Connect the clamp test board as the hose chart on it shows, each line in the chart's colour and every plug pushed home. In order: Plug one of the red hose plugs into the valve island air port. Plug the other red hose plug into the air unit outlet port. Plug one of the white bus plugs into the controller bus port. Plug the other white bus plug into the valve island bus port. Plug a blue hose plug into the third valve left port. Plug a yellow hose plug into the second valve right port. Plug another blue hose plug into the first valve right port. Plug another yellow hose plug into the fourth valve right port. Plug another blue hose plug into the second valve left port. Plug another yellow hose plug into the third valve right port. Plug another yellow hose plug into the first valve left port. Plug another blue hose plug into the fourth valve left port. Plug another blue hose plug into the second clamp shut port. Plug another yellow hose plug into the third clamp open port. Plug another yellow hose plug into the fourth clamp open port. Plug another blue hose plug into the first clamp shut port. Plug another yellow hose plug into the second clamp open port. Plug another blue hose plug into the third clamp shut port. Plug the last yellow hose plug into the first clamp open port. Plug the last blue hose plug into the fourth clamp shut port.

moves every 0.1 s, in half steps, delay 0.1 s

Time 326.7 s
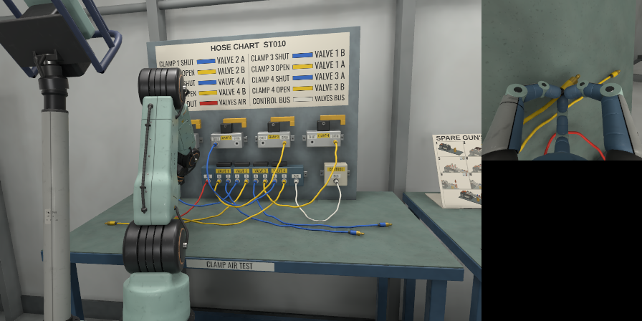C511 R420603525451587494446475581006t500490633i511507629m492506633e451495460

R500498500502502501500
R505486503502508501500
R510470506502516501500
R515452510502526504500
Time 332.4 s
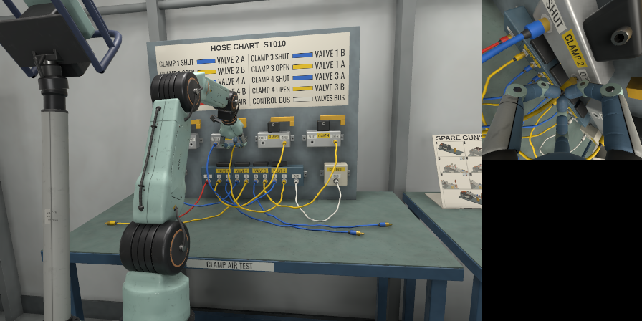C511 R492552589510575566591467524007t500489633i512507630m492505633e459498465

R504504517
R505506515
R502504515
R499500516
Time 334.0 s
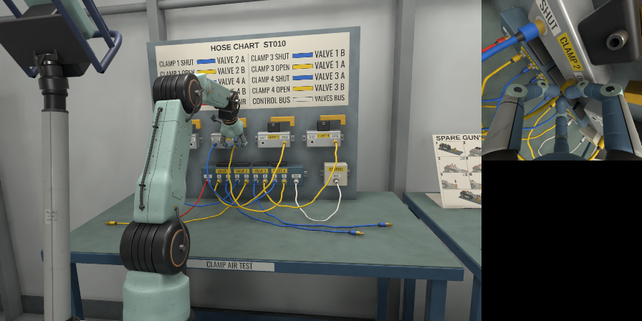C511 R492551591510575566591467524008t500489634i512507630m490505632e459499467

hold
hold
R500504500501500498500
R499504494
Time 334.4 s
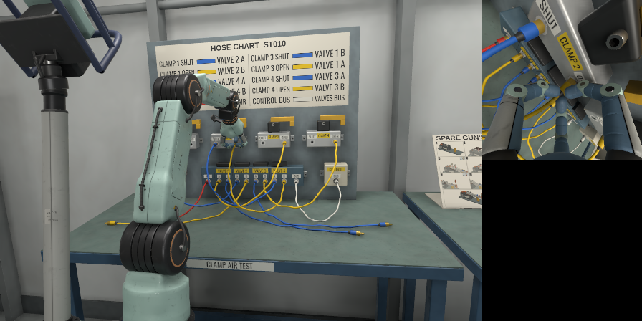C511 R492551590510575566591467524008t500489634i512507630m490505632e459499467

R499502490
R499502490
Rt500505497i499499500
R499500494
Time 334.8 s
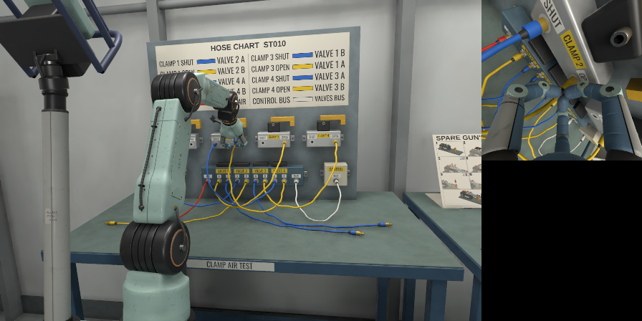C511 R492552589511574566591466524005t500491633i511507630m493506633e459498465

hold
Rm506494496
Rt500505497i499499500
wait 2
R501502498t500501497i501501501m502496497
R500502500t500495498i504502502m496500498
R499500497t500492499i505503503m492502499
R500500493t500492499i505503502m491503499
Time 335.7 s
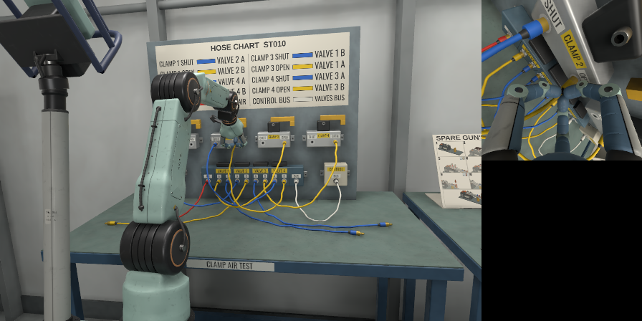C511 R492552589511574566591466524006t500489633i511506630m493507633e459498465

R499500490i505503502m492502500
R499498490t500496500i504502501m495502501
R499492487i502501500
R496484483m499501500
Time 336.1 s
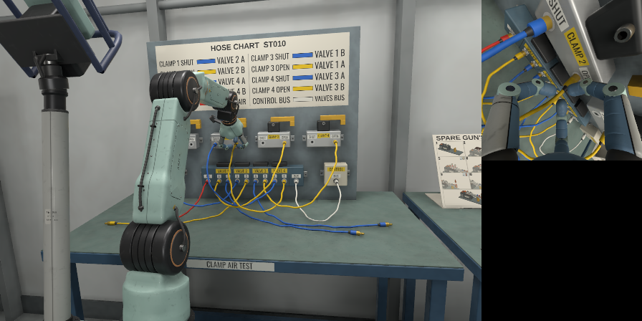C511 R492552587511574566591466524021t500481632i516510633m484509632e458497464

R495468474
R494456464
R495458459
R496464457499504502500
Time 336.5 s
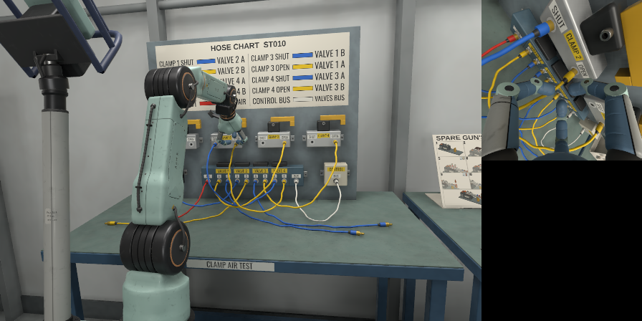C511 R491545582511574566591466524024t500480633i517510633m483510632e456494458

R503460446499514502500
R512458427498522503500
R530470422498530503500
R548486426497534505500
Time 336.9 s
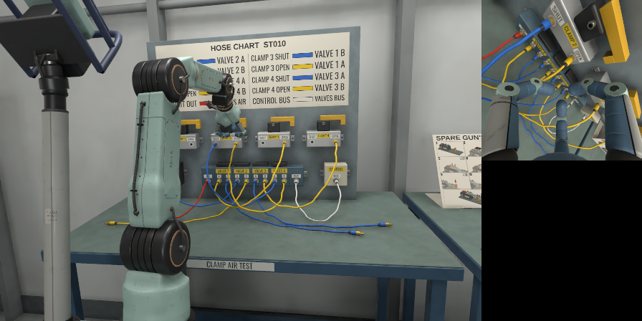C511 R491537569516575565593467515024t500480633i517510633m483510632e453490447

R560500434497536505500
R565508437495536504500
R566508435495536504500
R569508435496538502500
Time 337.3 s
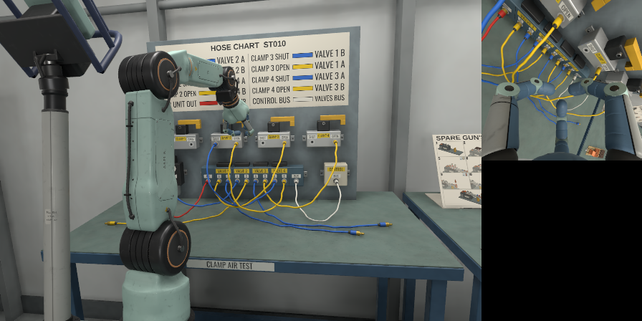C511 R503536554529576558595471491024t500480633i517510633m483510632e449489438

R569508435496538502500
R569510435497538505500
R569510435497538505500
R570510437496536502500
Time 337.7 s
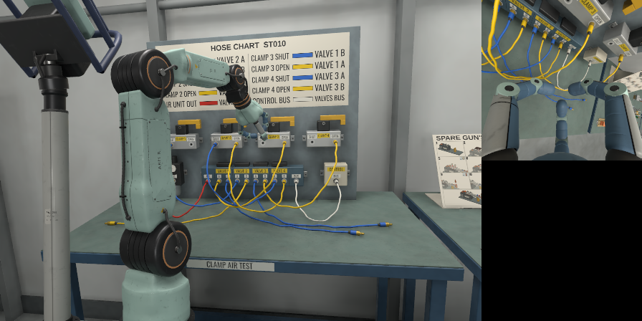C511 R518537538541578547590474466024t500480633i517510633m483510632e447488435

R571514438496536502500
R572518441496538502500
R575524448495538504500
R576532453497536505500
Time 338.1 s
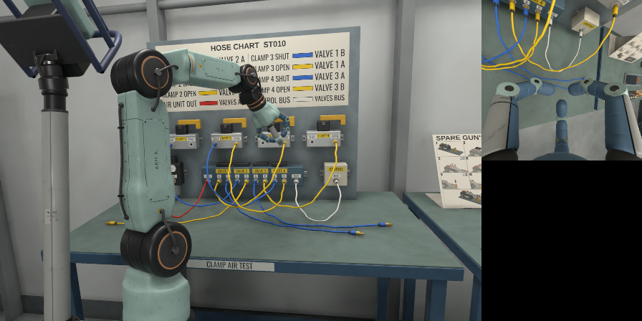C511 R533540524549580533578476443024t500480633i517510633m483510632e446488437

R576540458498536503500
R574544464496538502500
R575550471496538502500
R575556478496536502500
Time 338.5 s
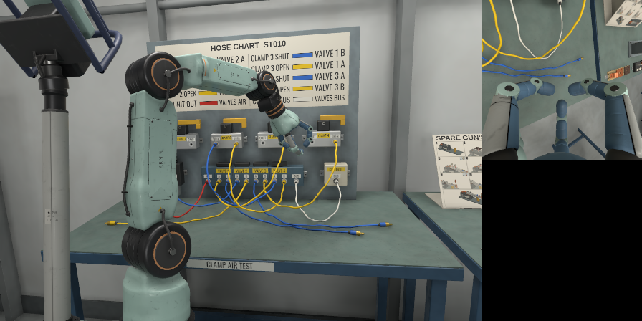C511 R549548514553583517561477424024t500480633i517510633m483510632e452490444

R573560482498536503500
R572562483498536503500
R566566485496536502500
R561572486498536503500
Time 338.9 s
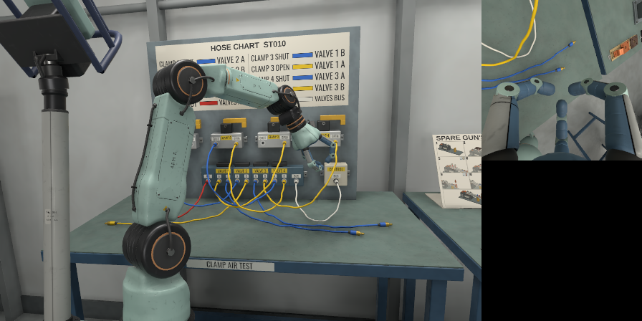C511 R565561508553585501538477411024t500480633i517510633m483510632e465494454

R551576490498534503500
R543584491498534503500
R531592496498530503500
R518594497499524502500
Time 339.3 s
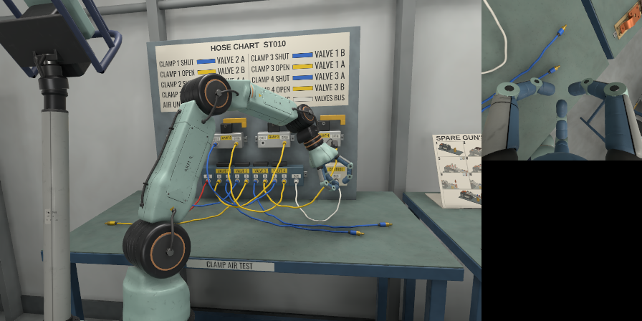C511 R576578505548586486514476404024t500480633i517510633m483510632e479502463

R509596496498514499500
R505592496
R504576498500500500500
R506554499
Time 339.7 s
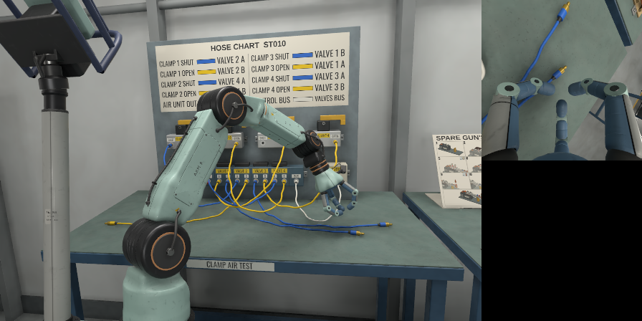C511 R579599504546586479503475403024t500480633i517510633m483510632e487509470

R504534498
R501522498
R501510498
hold
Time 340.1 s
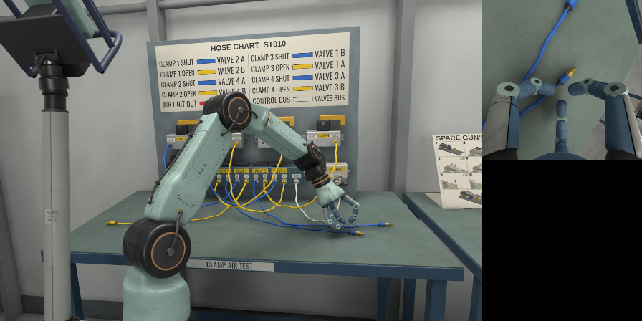C511 R580608504546586479503475403024t500480633i517510633m483510632e490512472

hold
R502500501
hold
R500500500
hold
R501504498
R506508499500498500500
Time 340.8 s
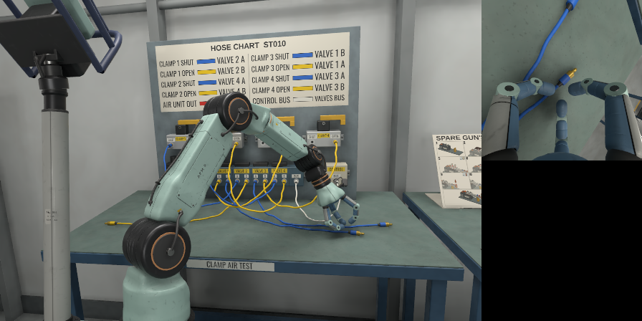C511 R580608504546586479503475403024t500480633i517510633m483510632e490512472

R507510497500496500500
R507510497
R506510499500498500500
R506508499500496500500
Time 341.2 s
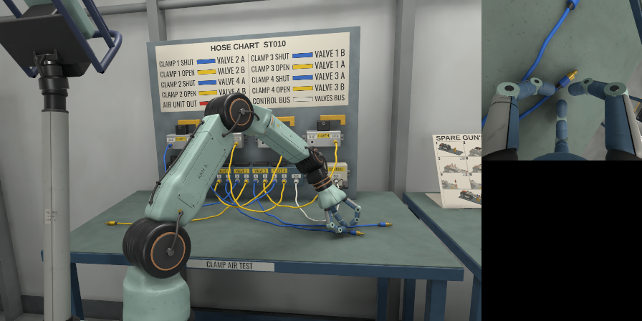C511 R581610503546586480505475403024t500480633i517510633m483510632e491513472

R507508497
R505508496500498500500
R506510499500498500500
R503510499500498500500
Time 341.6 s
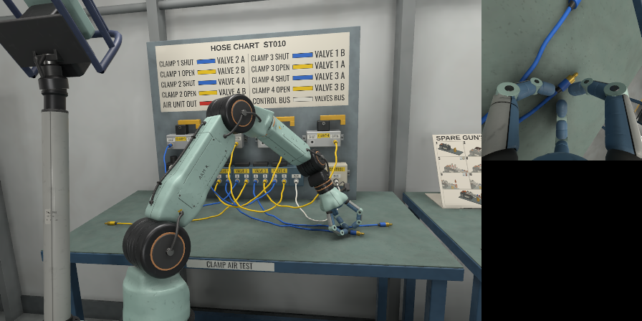C511 R583612503546587481507475403024t500480633i517510633m483510632e492514472

R501508498
R500508500
R500510500
R500510500
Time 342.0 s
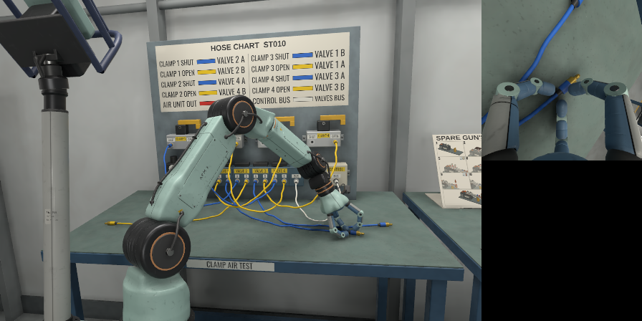C511 R583614502547587481508475403024t500480633i517510633m483510632e493514472

R500500500
hold
hold
hold
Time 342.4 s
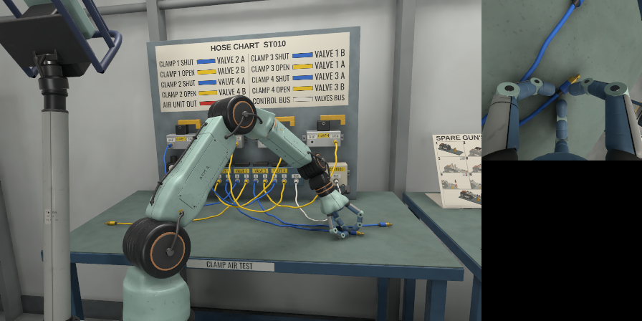C511 R583614503547587481508475403024t500480632i517510632m483510632e493514472

hold
hold
R500506500t500505500i496498500m504498500
R500510500
R498512499t500505500
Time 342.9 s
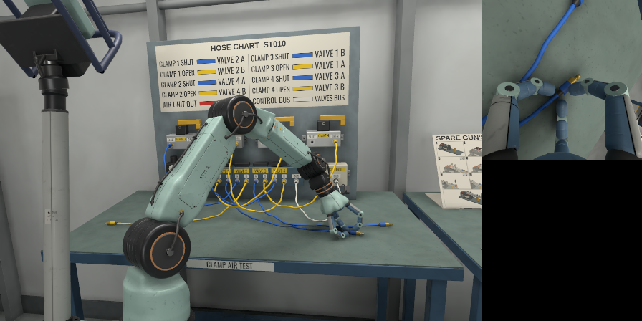C511 R583614503547586481508475403023t500481632i517510632m483510632e493515472

R498514499499500502500t500504500m504498500
R500516500t500504500m504498500
R500518500t500504500m504498500
Rt500498500i500500501m504497500
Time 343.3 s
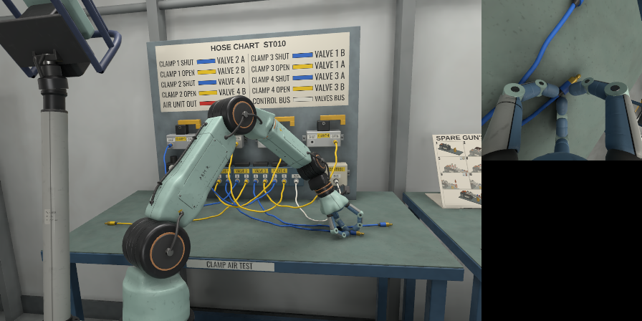C511 R583614503547586481507475403016t500487633i518510632m488507632e493515472

Rm504497500
Ri500500501m504497500
R501514498t500501500i498499500m501499499
R501504498t500504498i495497498m504497496
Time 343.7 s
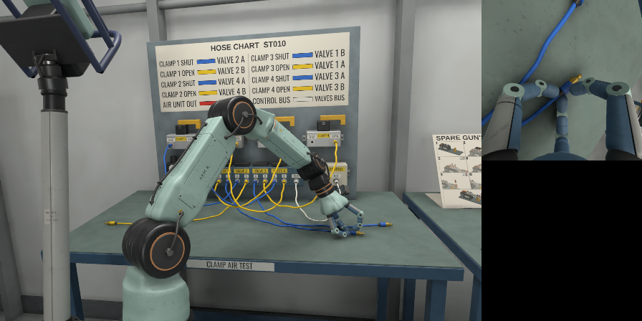C511 R583615503547586481507475403014t500486632i519511631m492505633e493515473

R501492498i494497498
R500476500t500505498m505496496
R496460502t500503499i498499500m503497498
R492450502
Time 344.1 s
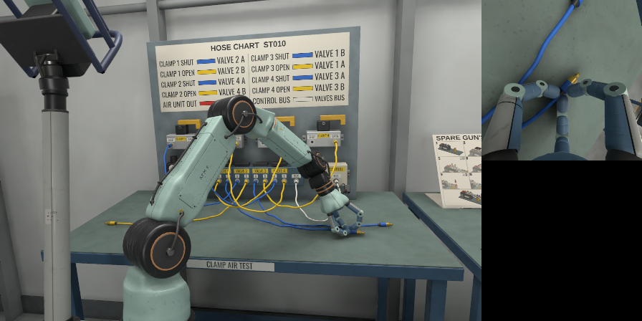C511 R583612503546587481508475404009t500488631i515509630m493505632e492514472

R491448504i499500500
R493468503t500503498m504496497
R497490501
Ri499499500
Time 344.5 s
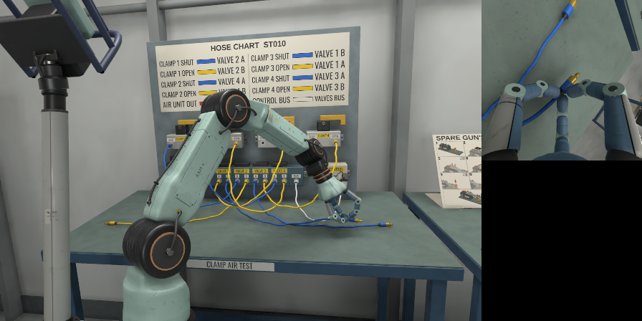C511 R581603503546587481508475403009t500488632i514508630m493506632e489510470

hold
hold
R496490502500494500500
R492474509501488498500
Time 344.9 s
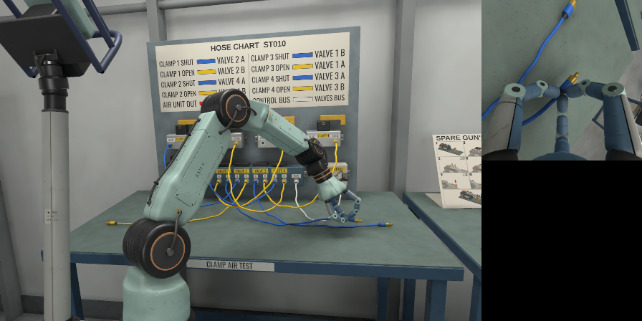C511 R581603503546587481508475404008t500488632i514508630m493505632e489510470

R487452513502478497500
R481434519502470497500
R477424521502466497500
R477424521502464497500
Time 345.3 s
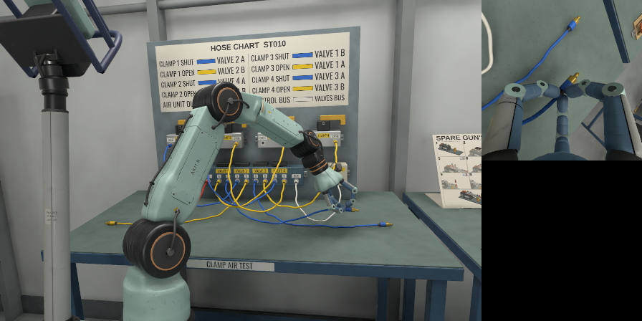C511 R579593506550586490522476406008t500488632i514508630m493505632e483505466

R480424521502464497500
R477424521502464497500
R475426522502464497500
R471426524502464497500
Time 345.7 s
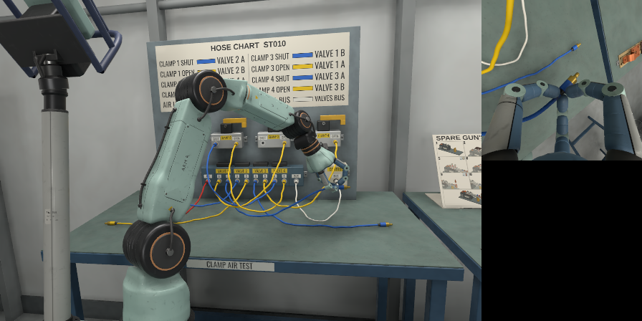C511 R574576512553584505546476415008t500488632i514508630m493505632e474498459

R466432528502464497500
R458438530502464497500
R450446530502464497500
R444452533502464497500
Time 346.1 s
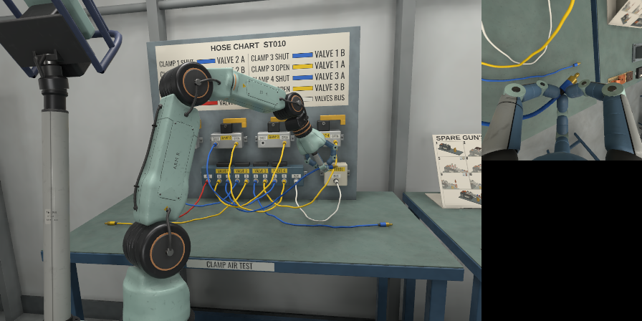C511 R566561518552583521567475430008t500488632i514508630m493505632e466494453

R441460534501464498500
R437468536501464498500
R433474536504464498500
R431480535504464498500
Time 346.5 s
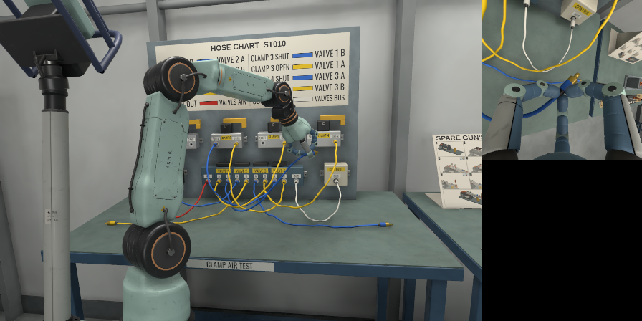C511 R553552527547581535583473451008t500488632i514508630m493505632e458491448

R431480535502464497500
R430482537501464498500
R432484538501464498500
R431486542504464498500
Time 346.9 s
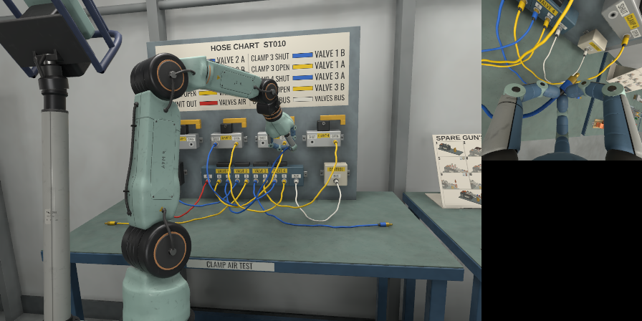C511 R538548535537579548593472475008t500488632i514508630m493505632e453490444

R440490547504464498500
R446496556502462497500
R456504567501466498500
R464512577501472498500
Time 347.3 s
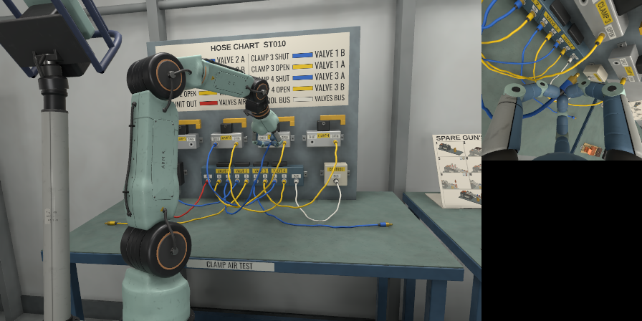C511 R524545546525578558595469501008t500488632i514508630m493505632e452490444

R471518584503482499500
R478522588502492501500
R486520576
R496516556
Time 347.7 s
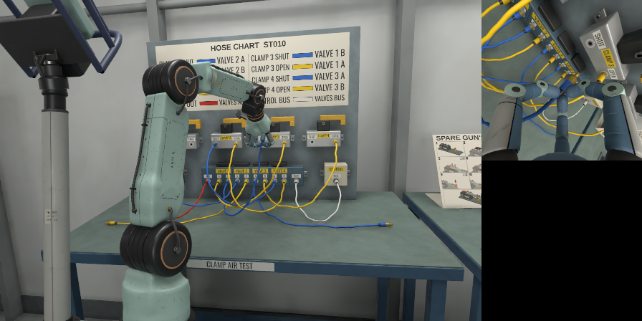C511 R517549564517577561594468514008t500488632i514508630m493505632e459493454

R501510540
R503508533
R504506528
R503506518
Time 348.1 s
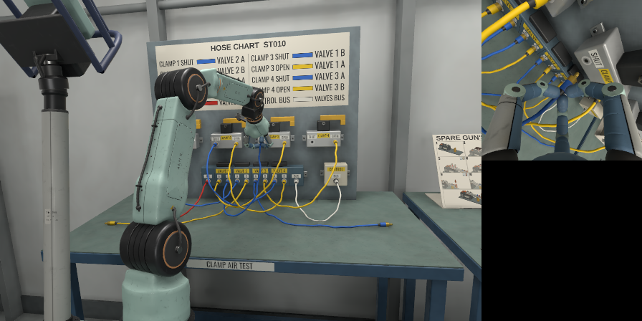C511 R517551575517577561594469514008t500488632i514508630m493505632e463497462

R503504511
hold
hold
R500498500
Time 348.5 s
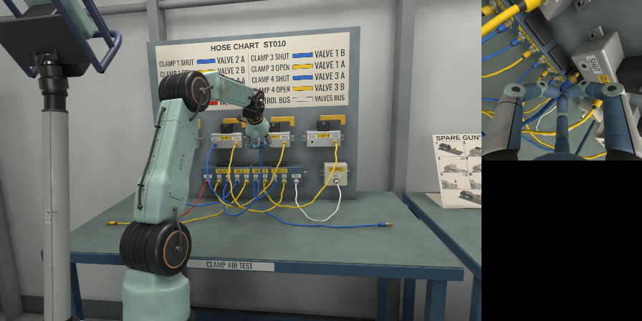C511 R518552578517577561594469514008t500488632i514508630m493505632e464498464

hold
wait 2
R501500503
R502500508498498499500
R503500511
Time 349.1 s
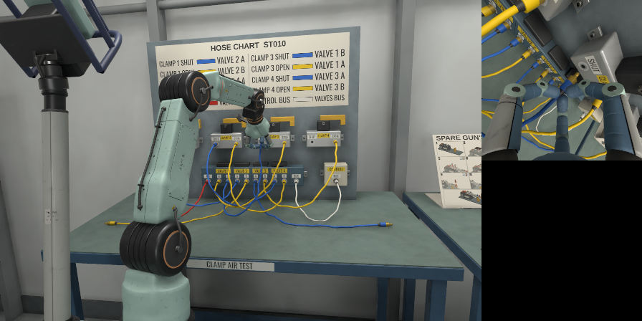C511 R518552578517577561594468514008t500488632i514508630m493505632e464498464

R501500510497500501500
R501500510
R501500513
R501500513
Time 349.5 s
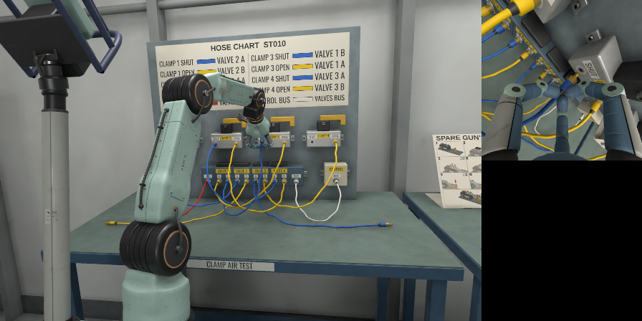C511 R519552580516578560594469515008t500488632i514508630m493505632e466500467

R501498510
R501498510
R501496510
R501496510503500499500
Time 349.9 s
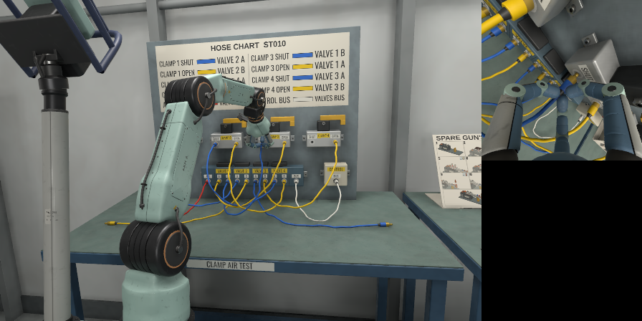C511 R519552583516578560594469515008t500488632i513507630m493505632e467501469

R501500513510500499500t500504498i499500500m505496496
R501502513511500497500t500505498i498499499m506496496
R501502513506500499500
R502502515t500506498i498499499m507495495
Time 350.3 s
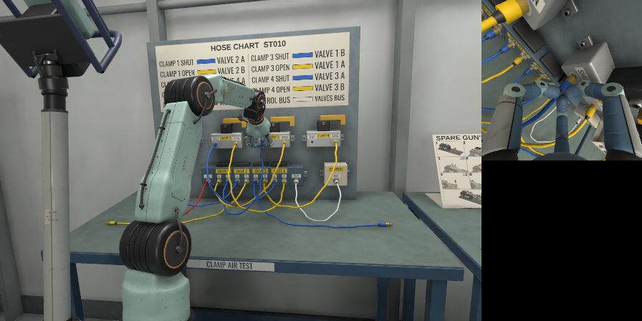C511 R519552584517575564593467513007t500488632i512507630m492505632e466501469

R504504517t500506497i498499499m508495494
R505504515t500507496i497498498m509494493
R504504517
R499500516t500508496i496498498m510493493
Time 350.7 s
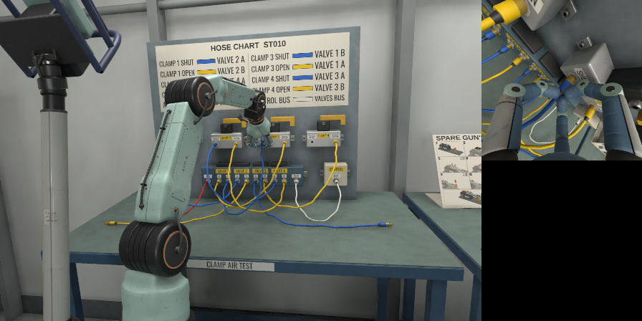C511 R519552585517575564593467514007t500488631i512507629m492505632e467501469

R498498518t500509496i496498498m511493492
R502502515
R503504511t500509495i497498498m512492490
R502506515t500510494i497498498m513491489
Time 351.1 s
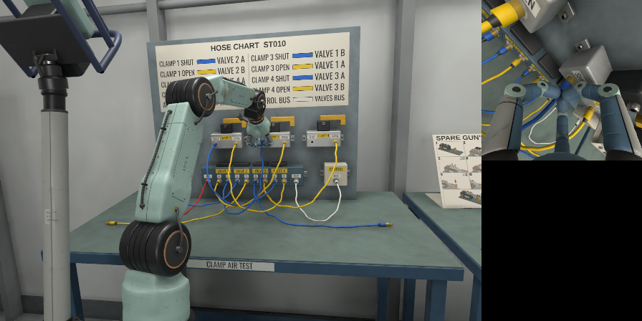C511 R519551586517575564593467513004t500489631i508505627m493506632e467502470

R503506521
R504506524
R505504529
R505504534
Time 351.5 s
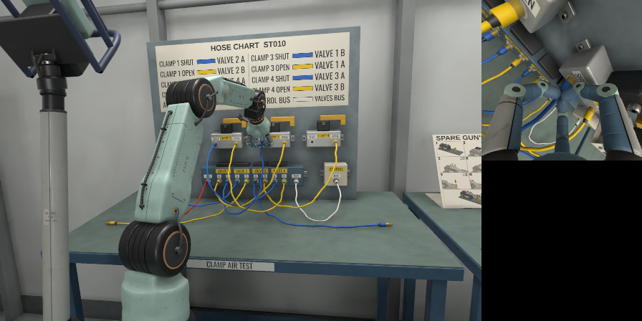C511 R519552586517575564593467514003t500489630i507503626m493506632e467502471

R500504507500500500500
hold
R502506508500500500500
hold
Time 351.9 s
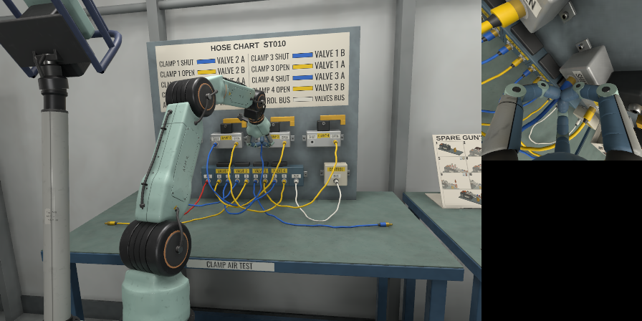C511 R519552586517575564593467514002t500490631i507503626m493507632e467502470

hold
hold
R501502503503500499500
R501502498
R500502496500500500500
